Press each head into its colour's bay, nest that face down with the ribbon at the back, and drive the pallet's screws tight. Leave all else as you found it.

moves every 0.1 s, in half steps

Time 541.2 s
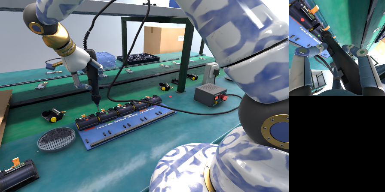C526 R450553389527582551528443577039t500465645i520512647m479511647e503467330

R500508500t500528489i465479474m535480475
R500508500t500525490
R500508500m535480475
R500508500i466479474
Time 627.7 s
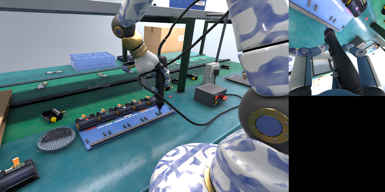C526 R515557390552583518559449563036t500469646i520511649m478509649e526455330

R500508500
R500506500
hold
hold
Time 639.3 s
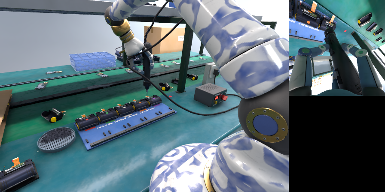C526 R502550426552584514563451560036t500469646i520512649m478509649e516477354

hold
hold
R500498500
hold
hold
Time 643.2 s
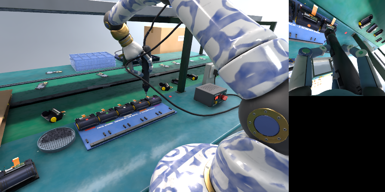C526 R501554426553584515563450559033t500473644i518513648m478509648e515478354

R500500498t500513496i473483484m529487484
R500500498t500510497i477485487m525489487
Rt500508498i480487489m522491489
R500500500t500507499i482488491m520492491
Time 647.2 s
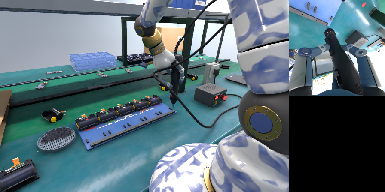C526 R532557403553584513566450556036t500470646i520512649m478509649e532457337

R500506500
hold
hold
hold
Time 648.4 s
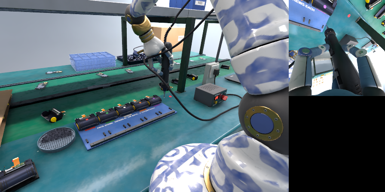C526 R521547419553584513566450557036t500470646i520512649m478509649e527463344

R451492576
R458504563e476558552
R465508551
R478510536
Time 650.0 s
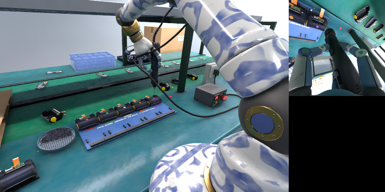C526 R511550433553584513565450557036t500470646i520512649m478509649e520479357

R496502500
R498502500
R500504498
R500508498
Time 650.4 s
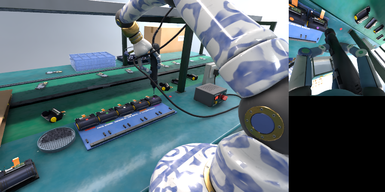C526 R511552434553584513565450557036t500470646i520512649m478509649e519479358

hold
R500500500
hold
hold
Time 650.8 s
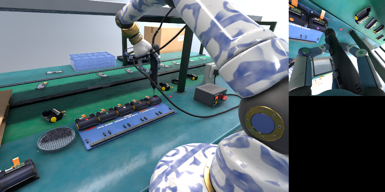C526 R511552434553584513565450557036t500470646i520512649m478509649e519480358

R500502500t500512496i478487488m524490488
R500506500t500521492i468481478m534484478
R500510500t500527488i461477470m541480470
R500510500t500526488i461477469m541480469
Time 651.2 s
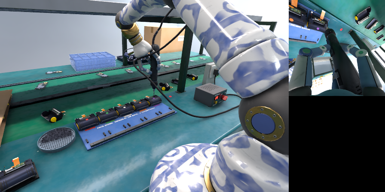C526 R511553434553584513565450557033t500473645i519512648m478509649e519480358

R500510500t500525488i461476469
R502510500
hold
hold
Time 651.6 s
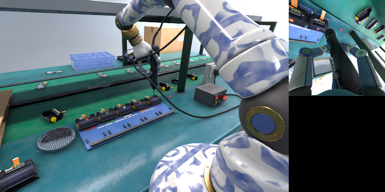C526 R511554433553584513565449557033t500474644i518513648m478509648e519480358

R500508500
hold
hold
R502508502
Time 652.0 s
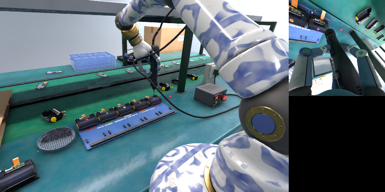C526 R511554433553584514565449556033t500474644i518513648m478509648e519480358

hold
hold
hold
hold
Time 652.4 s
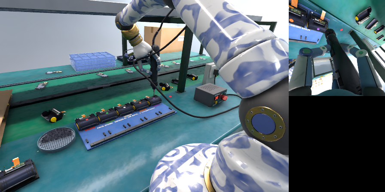C526 R511554433553584513565449557033t500474644i518513648m478509648e519480358

hold
hold
hold
hold
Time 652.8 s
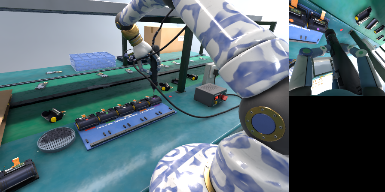C526 R511554433553584513565449557033t500474644i518513648m478509648e519480358

hold
hold
hold
R500484500t500519492i466478476m536483476
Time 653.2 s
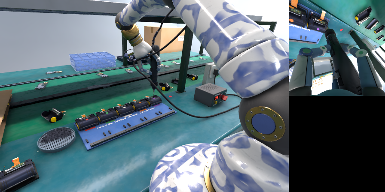C526 R511554433553584513565450557033t500474644i518513648m478509648e519480358

R498462496t500515495i470480481m532485481
R484450475500496500500t500513496i473483484m529487484
R468456446500492500500t500512496i475485486m527489486
R451472423500488500500t500511496i477486487m525490487
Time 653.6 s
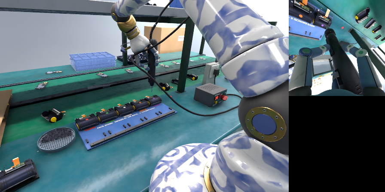C526 R506546426552584516563450559034t500472645i519512649m478509649e519474353

R442484412500486500500t500510497i478486488m524490488
R437492406498486500500t500509497i479487489m523491489
R437492406498486500500
R437492406498486500500t500509497i480488489m522491489e495472454
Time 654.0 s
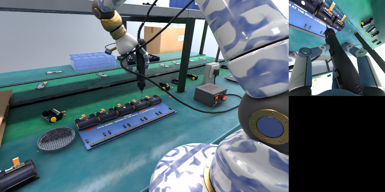C526 R494544407550584521556450566035t500470646i520512649m478509649e517465341

R437494406500486500500i480488490m521492490e495476458
R437496406500484500500
R439496406498480500500
R439498404498476498500i480489490
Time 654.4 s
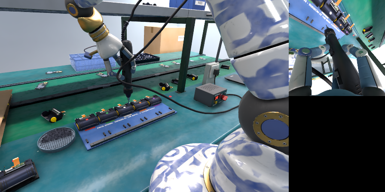C526 R481544387547584528547450573035t500470646i520512649m478509649e516460331

R439498404498476498500
R437498402498474500500
R439498406498476500500
R439498404500474500500
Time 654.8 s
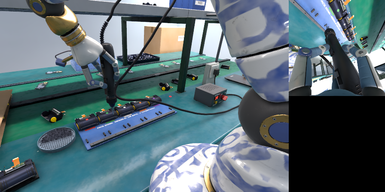C526 R468544367541584536533450580035t500470646i520512649m478509649e514457323

R439500404500474500500
R439500402500474500500
R441500406498476498500e477506480
R446498416500478498500e477508484
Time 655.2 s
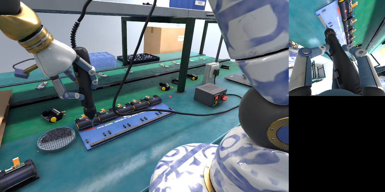C526 R456544348534584543517450585035t500470646i520512649m478509649e509457316

R455498431500482500500
R468498448500486500500
R482498469500492500500
R493498486500496500500
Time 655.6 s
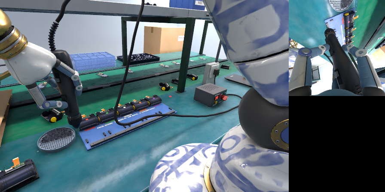C526 R450544338529584546510450586035t500470646i520512649m478509649e506459313

R498498496
hold
Rt500508498m520491491
hold
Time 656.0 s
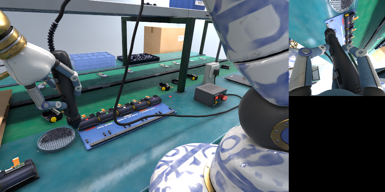C526 R450545338529584546510450586035t500470646i520512649m478509649e506459313

hold
hold
hold
hold
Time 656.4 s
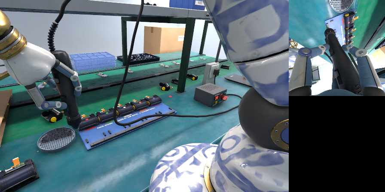C526 R450545338529584546510450586035t500470646i520512649m478509649e506459313

hold
hold
hold
hold
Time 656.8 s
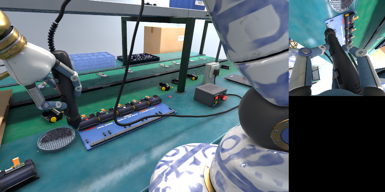C526 R450545338529584546510450586035t500470646i520512649m478509649e506459313

hold
hold
hold
hold
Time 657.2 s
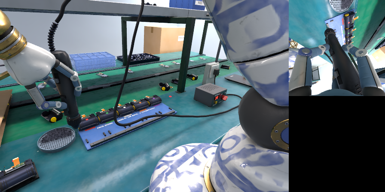C526 R450545338529584546510450586035t500470646i520512649m478509649e506459313

hold
hold
R506500504492506505500i481488490
R513504509483510513500t500516494i473484484m528487484
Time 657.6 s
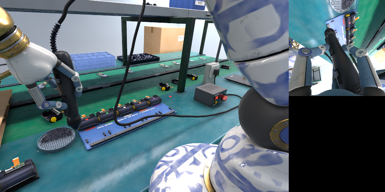C526 R450545338529585543512452587035t500470646i520512649m478508649e507458314

R517506513477514520500t500525490i464479474m538481474
R519508513475516522500t500526489i462478472m539481472
R519508513475516522500
R521508515475514520500
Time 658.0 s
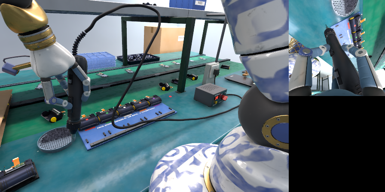C526 R454548341517596522529473592033t500472645i519511649m478507649e516454317

R519508515473514520500
R519508515473516522500
R521510515475516522500
R521512513475516522500
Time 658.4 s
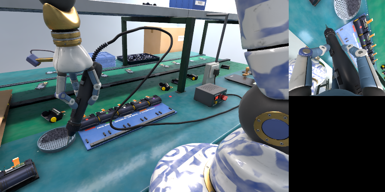C526 R457551343503600502542497591033t500472645i519511649m478507649e524451319

R519514511475514520500
R519516509475516520500
R518520505475516520500
R516526503473516522500
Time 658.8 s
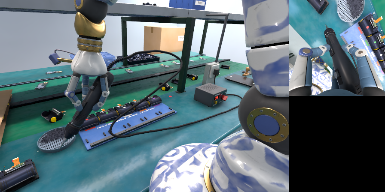C526 R460555344486598484551521584033t500472645i519511649m478507649e530450322

R516534499475514522500
R516540493475514522500m540483472e523512543
R513546489475514520500e524518552
R513548489473516520500e522524561
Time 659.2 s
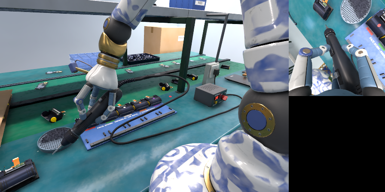C526 R462564342468589469554544571033t500473645i520511649m478508649e535453330

R513550487473516520500e525530566
R513550485475516522500e531538574
R513552485475516522500e540552585
R515552485475516520500e548566591
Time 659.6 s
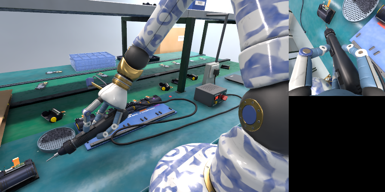C526 R464573339452578459553563557033t500473645i520511649m479508649e542461347

R515552485473514520500t500523490e557582594
R513550483475514520500i462479472e564596590
R511548485477514520500e564600578
R509542487483510515500
